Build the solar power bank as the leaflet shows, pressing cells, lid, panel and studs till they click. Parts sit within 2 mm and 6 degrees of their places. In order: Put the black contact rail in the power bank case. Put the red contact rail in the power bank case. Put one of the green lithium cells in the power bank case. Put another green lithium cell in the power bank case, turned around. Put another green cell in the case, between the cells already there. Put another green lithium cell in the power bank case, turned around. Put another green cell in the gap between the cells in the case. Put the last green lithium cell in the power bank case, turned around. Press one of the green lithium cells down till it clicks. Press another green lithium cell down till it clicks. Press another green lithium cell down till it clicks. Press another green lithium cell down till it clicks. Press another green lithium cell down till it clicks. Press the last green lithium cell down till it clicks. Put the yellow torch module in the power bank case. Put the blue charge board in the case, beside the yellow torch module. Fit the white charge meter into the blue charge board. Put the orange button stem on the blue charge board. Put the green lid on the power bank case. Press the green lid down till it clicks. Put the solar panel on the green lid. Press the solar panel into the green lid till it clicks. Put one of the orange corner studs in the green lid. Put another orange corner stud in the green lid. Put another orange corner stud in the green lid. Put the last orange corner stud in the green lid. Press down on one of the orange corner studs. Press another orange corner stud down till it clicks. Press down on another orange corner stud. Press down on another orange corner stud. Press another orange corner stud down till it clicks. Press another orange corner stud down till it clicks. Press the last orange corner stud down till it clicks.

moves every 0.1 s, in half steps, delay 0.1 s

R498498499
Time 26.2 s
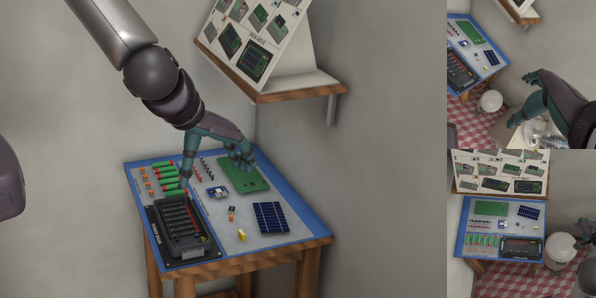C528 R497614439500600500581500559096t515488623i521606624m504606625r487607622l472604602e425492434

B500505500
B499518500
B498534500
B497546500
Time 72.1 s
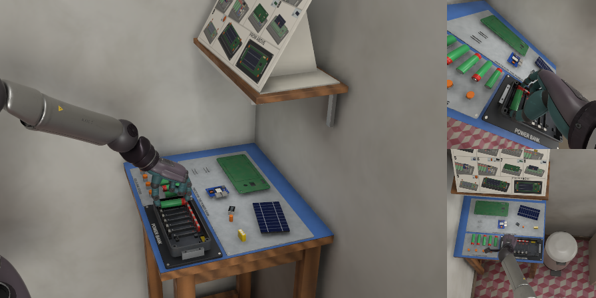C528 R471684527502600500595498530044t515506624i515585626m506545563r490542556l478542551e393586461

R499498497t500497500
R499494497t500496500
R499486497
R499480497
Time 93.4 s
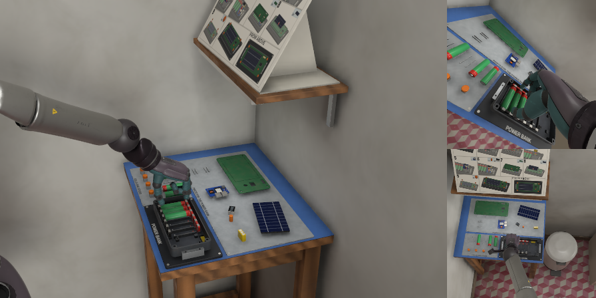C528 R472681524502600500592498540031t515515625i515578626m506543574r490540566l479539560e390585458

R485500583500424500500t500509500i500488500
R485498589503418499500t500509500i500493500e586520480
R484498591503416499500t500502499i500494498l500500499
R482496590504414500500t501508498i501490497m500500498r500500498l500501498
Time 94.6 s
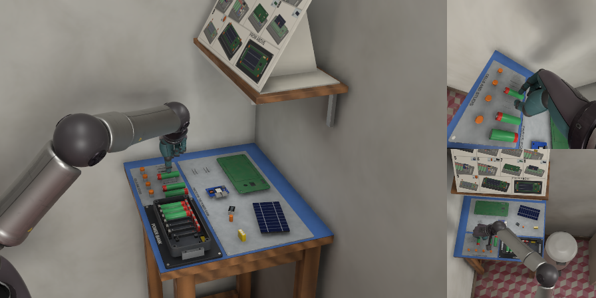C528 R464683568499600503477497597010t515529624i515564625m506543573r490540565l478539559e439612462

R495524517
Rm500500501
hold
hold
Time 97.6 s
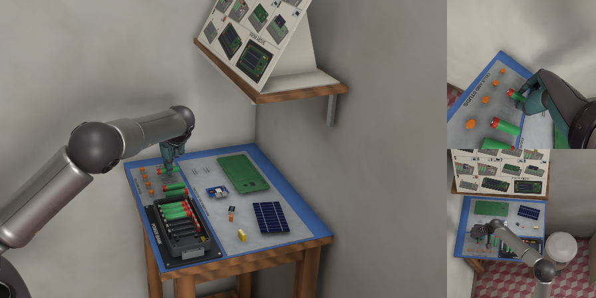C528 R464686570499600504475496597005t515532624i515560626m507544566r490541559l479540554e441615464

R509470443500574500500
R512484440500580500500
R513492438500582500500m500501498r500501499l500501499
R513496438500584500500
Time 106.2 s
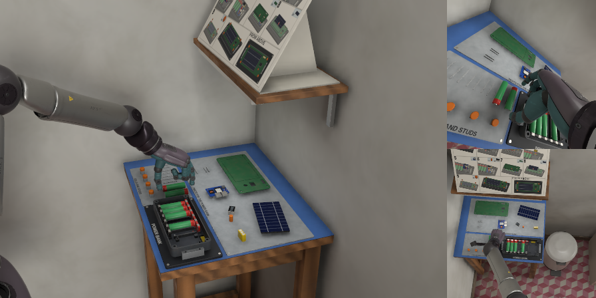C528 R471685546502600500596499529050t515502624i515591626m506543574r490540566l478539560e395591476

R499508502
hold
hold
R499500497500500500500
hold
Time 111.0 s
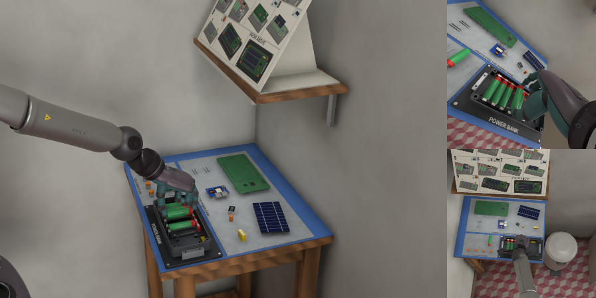C528 R476681511502600501595498530038t515511624i515585626m506545563r490542557l478541551e386585456

R499514497
R499516497
R499514497
R499508497
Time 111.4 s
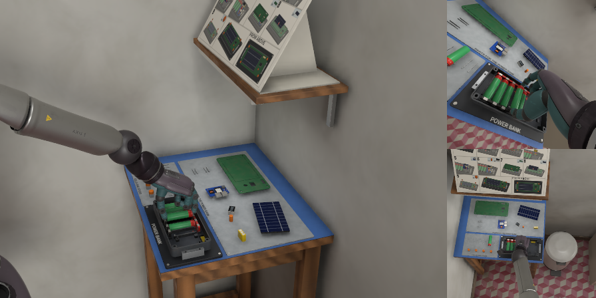C528 R476684510502600501596498529038t515511624i515585626m506545563r490542557l478541551e387585457

hold
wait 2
Rt502514499i501486499r500501499l500501500
Rt500505500i500495500l500501500
Rt500499500i500501500r500499500l500499500
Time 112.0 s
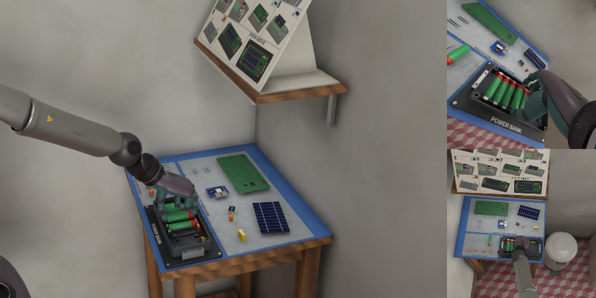C528 R476684510502600501596498529039t515511624i515585626m506545563r490542556l478541551e387585458

Rt499497500i500503500r500499501l500499500
Rt500497500i500503500
Rt500498500
Rt500498500i500499500
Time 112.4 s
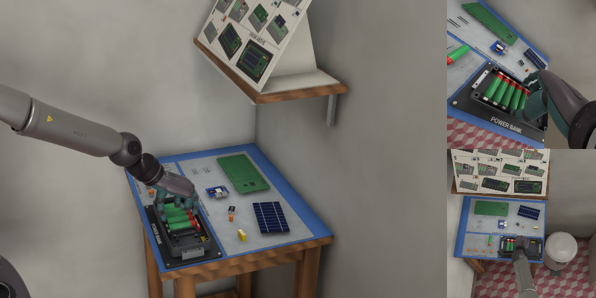C528 R476684510502600501596498529043t515509625i515588626m506545563r490542557l478541551e387585458

R499494497i500499500
R499490497t500498500
R499484497t500497500
R499480497t500498500
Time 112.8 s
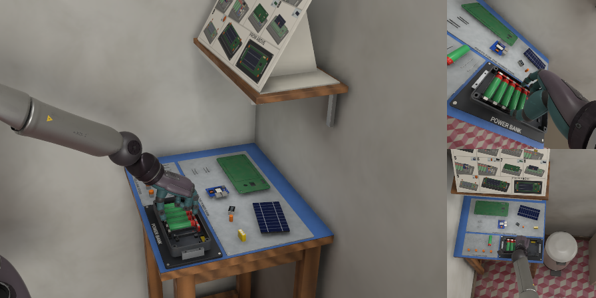C528 R475684510502600501596498529044t515508625i515588626m506545563r490542557l478541551e387585457

Rm500500502r500500501l501500501
R499490497t500499500m500499506r500499504l501498503
Ri500501500l501499505
Rm500500506r500497504
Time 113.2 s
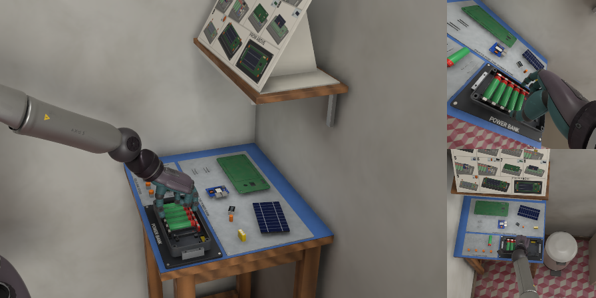C528 R475681510502600501596498529045t515506625i515588626m506544567r490541559l478540553e386585456

Rm500500506r500498503l500500502
Rr500499503l500500502
R500498506500494500500t500510500i500489500m500500503r500501504l500499503
R498498516500482500500
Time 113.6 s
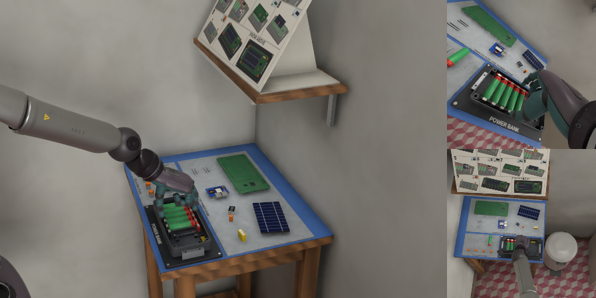C528 R475681510502600501596498529045t515506625i515588626m506543573r491539563l478539557e386585456

R494498534500464500500t500510500i500489500
R490498554500442500500t500509500i500488500
R489500569501428498500t500509500i500488500
R487500577501418498500t500509500i500494500
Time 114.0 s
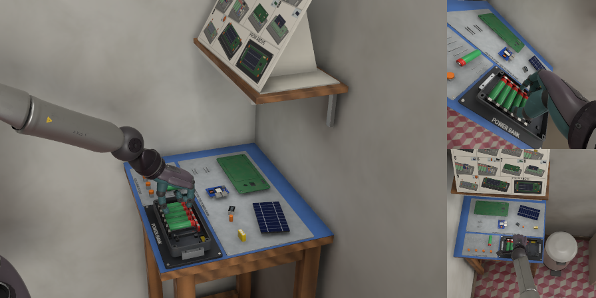C528 R475681515502600500589498545026t515518625i515574626m506544574r491540566l478539559e388585456

R487498579503416499500t500501499i500496499
R488496582503414499500t501507498i501490498m500500499r500500499l501501499e590522477
R488496582504414500500t500502499i500497499m499500500r499500500l501500500e600530479
R488496582504412500500t500508499i500494499m500500498r500500498l500500499
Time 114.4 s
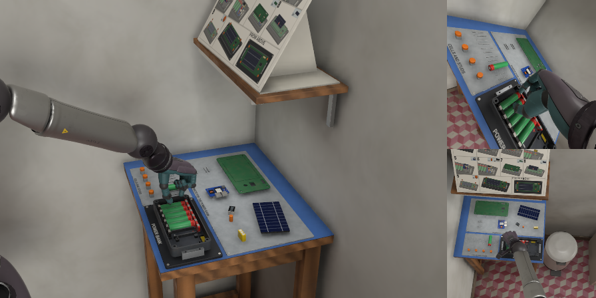C528 R473682528502600501560498580014t515525624i516564625m506544574r491540566l479539559e399587454

R486496581504412500500t501512497i501490497m500500497r500500497l500500497
R486498581504414502500t501515497i502487496l501500497
R487504579502416501500t500496502i499508502m500500502r500500502l500500502
R488512575502418501500t499490503m500500502r500500502
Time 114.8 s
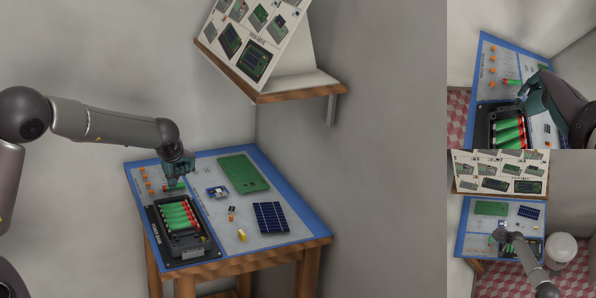C528 R471681542500600503515497599000t516538621i517552622m506544571r490540563l479539556e416594453

R489522563502432501500m500500502r500500502l500500502
R492530544502450501500m500500501l500500501
R494528526502472501500
hold
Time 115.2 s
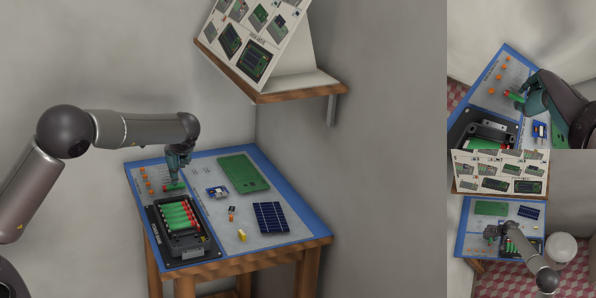C528 R469685554499600503472497596011t515528624i515565625m506544574r490540566l479539559e433606459

hold
hold
hold
R501512498
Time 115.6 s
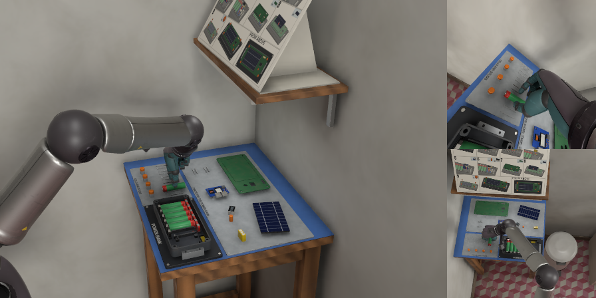C528 R469687555498600504469496595011t515528624i515565625m506544574r490540566l478539560e434606459

R501524498
R501530498499502497500
R501526498
R499516497
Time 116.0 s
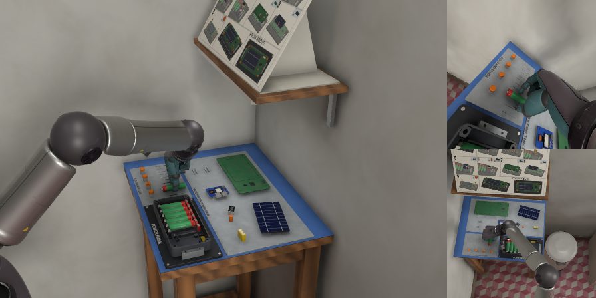C528 R469690555499600503469496595011t515528624i515565625m506544574r490540566l478539560e435608460

R499508497500500500500
hold
hold
Rt500505500i500495500
hold
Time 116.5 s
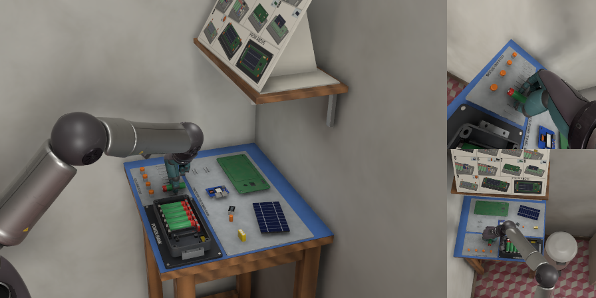C528 R469692555499600503470497595010t515528624i515564626m506544574r490540566l478539560e435608460

Ri501494500
Rt500505500i500500499
Rt500505500
Rt500504499i501494499
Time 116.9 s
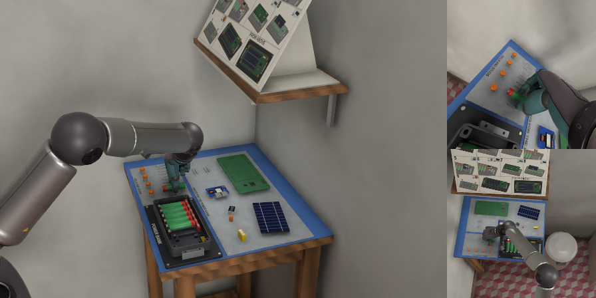C528 R469692555499600503470497595007t515532625i515563625m506544574r490540566l478539560e435608460

Rt501507497i502488497m500500497r500501498l501501498
Rt501511496i502485496r500500497
Ri502487496m500500497l501500497
R498498499m500500497r500500497l500500498
R499490497m500500497r500500497l500500498
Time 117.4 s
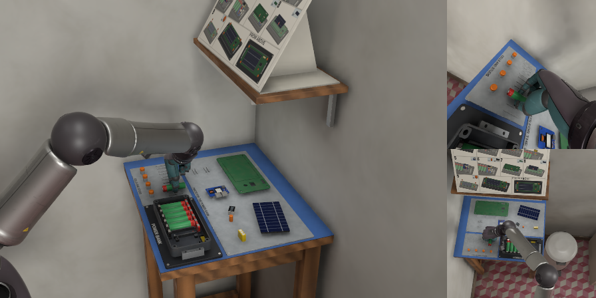C528 R469692555499600503470497595005t515532624i516560625m506544571r491540563l479539557e435608460

R500468496500504500500m500500497r500500497l500500498
R501446492500512500500
R502438479498532499500t501512497i501489497m500500497r500500497l500501498
R503446467496554498500
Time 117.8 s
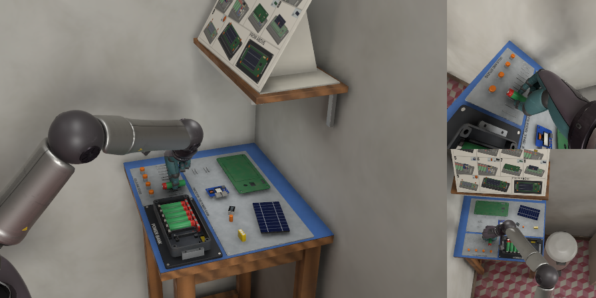C528 R469688555499600503472497596005t515531624i516559625m506544568r491540560l479539555e434606459

R505462457494570500500m500500497r499501498l500501498
R507476451494578500500
R510486450494582500500i502489496m500501498r500501499l500501498
R510492450494582500500
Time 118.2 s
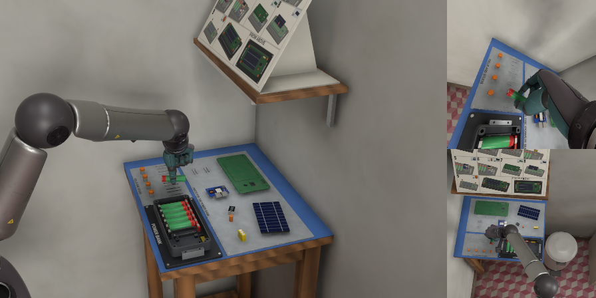C528 R470681548500600500506500600005t515532624i516560626m507544565r490540557l478541553e420596457

R510494450493582501500t501512496m500501499r500501499
R510496450495582502500
R511496448495582502500
R511496448494584504500r500502499
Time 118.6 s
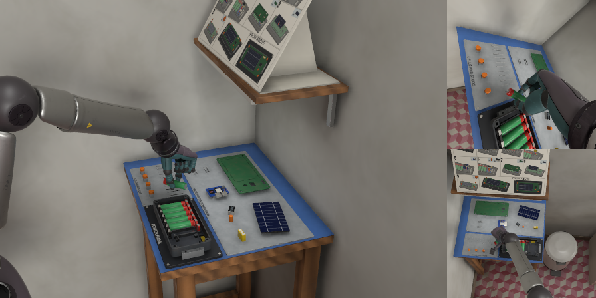C528 R472681539498600496555505583006t515532624i516560626m507545563r490541556l478542551e403589461

R511496448496584505500
R511498448496584505500
R511498448496584505500
R511498448498584506500
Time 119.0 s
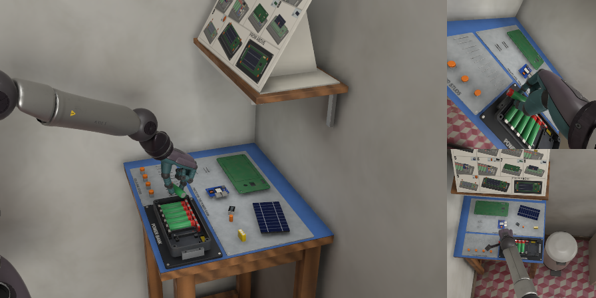C528 R473680532493600496584508554006t515532624i516560626m507545563r490543556l478542551e396587464

R511498448498584506500
R511498446500584506500
R511498446500582506500
R510498446500582506500
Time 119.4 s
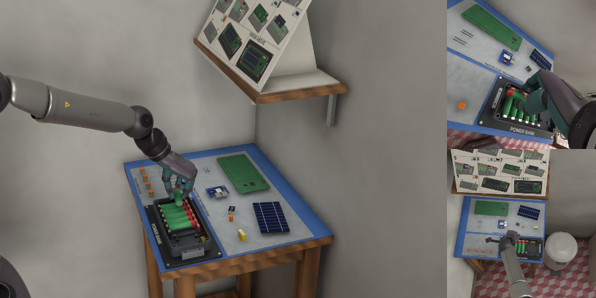C528 R475680524488599499599512510006t515532624i516560626m507545563r490543556l478542551e392587467

R510498446500582506500
R510498446501584507500
R510498446503584508500
R509500447504582506500
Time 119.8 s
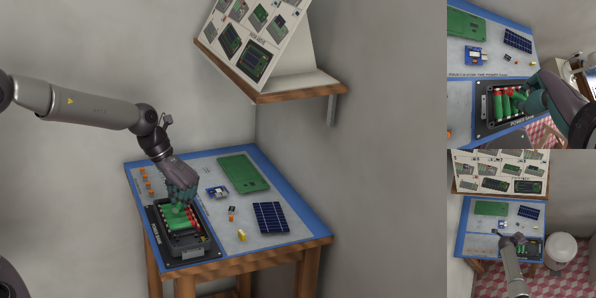C528 R477680514485599507590516459006t515532624i516560626m507545563r490543556l478542551e393589472

R508500445504582506500
R507502447505582504500
R507504447505580504500
R507506451505574504500
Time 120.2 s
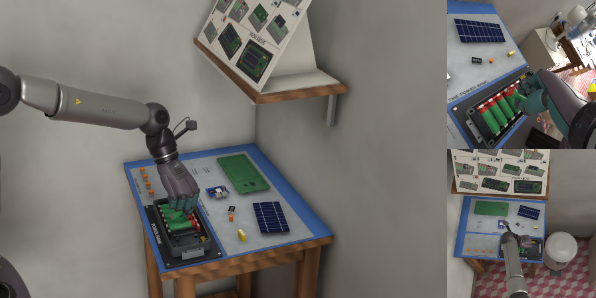C528 R478680506488598516561520423006t515532624i516560626m507545563r490543556l478542551e395590476

R505510461505558504500
R503512471504540502500
R501510483502522501500
hold
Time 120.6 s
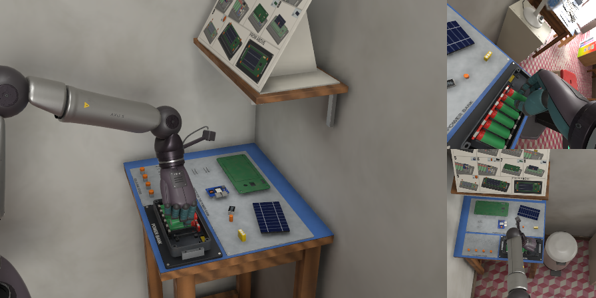C528 R479682500492597522533523409006t515532624i516560626m507545563r490543556l478542551e398592478

R500502496500504500500
hold
hold
hold
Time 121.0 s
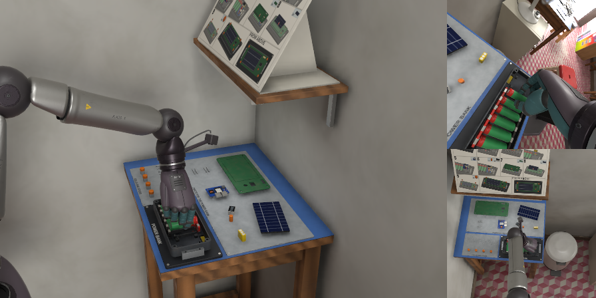C528 R479683500493597522530523408006t515532624i516560626m507545563r490543556l478542551e398592478

R499500497500502500500
R499504497501506503500t502512497
R499510497
R499514497
R499514497
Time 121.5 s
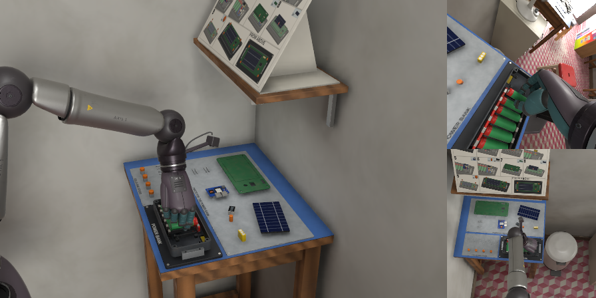C528 R479684500493597523528524407006t516532624i516560626m507545563r490543556l478542551e399592478

R499512497
R499508497
hold
hold
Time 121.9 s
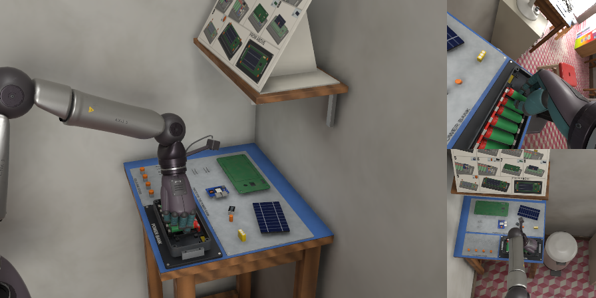C528 R479686500492597523528524407006t516532624i516560626m507545563r490543556l478542551e399593479

Rt501509498i501492498
Rt500503499i500497499
Rt500499500i500501500
Rt500497500i500503500
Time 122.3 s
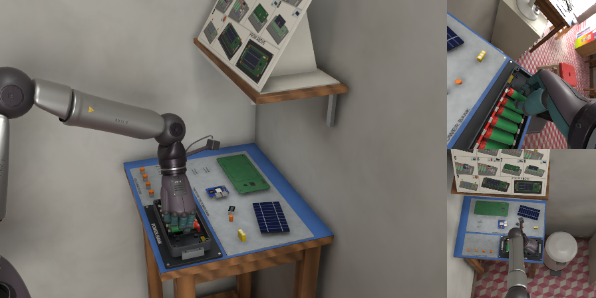C528 R479686500493597523528524407007t516531624i516560626m507545563r490543556l478542551e399593479

Rt500496500i500504500
Rt500496500
Rt500496500
hold
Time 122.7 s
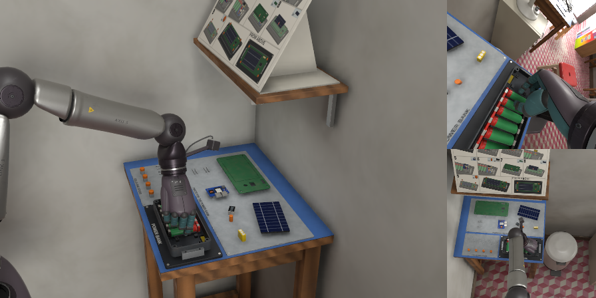C528 R479686499492597523527524407011t516529624i516565626m507545563r490543556l478542551e399593479

Rt500496501
R498496499t500495501
R498490499
R498482499
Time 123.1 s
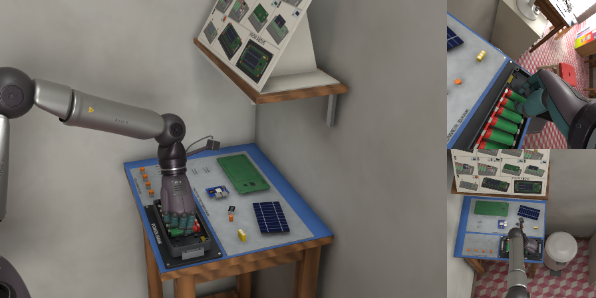C528 R479686500492597523528524407014t516526624i516565626m507545563r490543556l478542551e399593479

R499476497t500502500i500501500m500498503r500498504l500498504
R501476498m500499504l500499503
R501480498t499503500m500499507r500498507l501498506
R501486498m500500504r500500504
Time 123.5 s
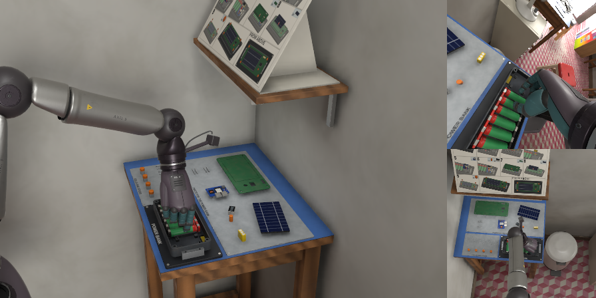C528 R479682500492597523528524407013t516527625i516566626m507544566r490541559l478540554e398592478

Rr500500502l501499504
Rm500500502r500500502
Rr500499503
Rm500500502r500500502l500500501
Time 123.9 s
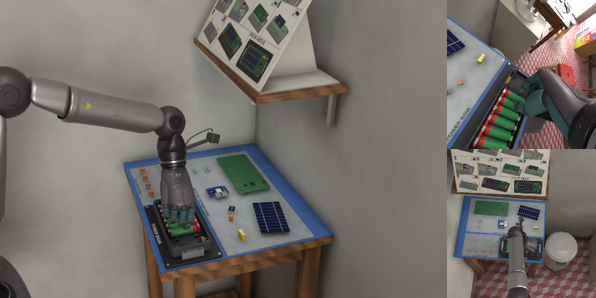C528 R479681500492597523528524407012t515528625i516566626m507544571r490540564l479539559e398592478

Rm500500502r500500502
R499498497498494499500t500489500i499511500m499500502
R496498498498486499500t500477500i499522500m499500502
R493498497496470498500
R488498497493452495500i500511499m500500501
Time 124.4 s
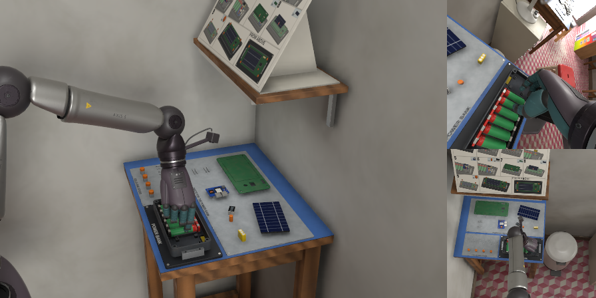C528 R479681500492597522530523408028t515517625i515577626m506543573r491540566l479539559e398592478

R486498496492436494500
R484496496490428492500
R484498496490424492500
R482498497492424492500
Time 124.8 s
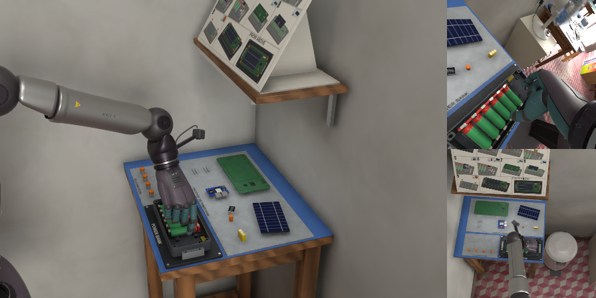C528 R477681499489598515558518421046t515505625i515588625m506543574r491540566l479539559e393589473

R482498497493424491500
R483498495494426489500
R483498495496424490500
R481500494496424488500
